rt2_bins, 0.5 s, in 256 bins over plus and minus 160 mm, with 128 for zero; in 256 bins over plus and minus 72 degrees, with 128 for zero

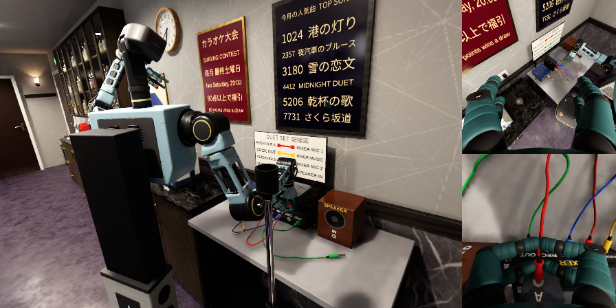R 383 -390 99, 1 0 -100, 30 95 0, 0, tips 19 -5 108, 19 6 107, -19 11 107, -19 -11 108. L 464 268 697, 33 -68 -66, -90 -43 0, 112, tips 19 66 131, 19 -66 131, -19 -66 131, -19 66 131. Base. Camera -527 -590 651, 86 43 -28, 42 -90 -8

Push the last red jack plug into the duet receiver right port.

0 126 129 127 128 128 128 254 128 128 128 128 128 128 128 128 128 128 128 128 128 128 128 128 128 128 0 128 128 128 128 128 128 128 128 128 128 128 128 128 128 128
